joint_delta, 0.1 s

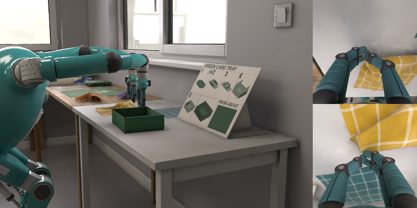R joints 126 38 -82 61 97 -88 -33, 644 -57 36, 0 0 -100, 14 99 0, 0, tips 0 -4 146, 12 5 147, -12 1 147. L joints 130 47 -94 65 -73 83 -47, 646 122 38, -2 0 -100, -1 -100 0, 0, tips 0 5 146, 12 -3 147, -12 -5 148. Torso joints 273. Base. Camera 26 -1835 365, 36 92 -17, 93 -37 -1

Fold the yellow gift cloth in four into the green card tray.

R501514494541468528529500t500511494i500490496m500490495 L506521493554462456536500t500488494i500509495m500511495 B500500500
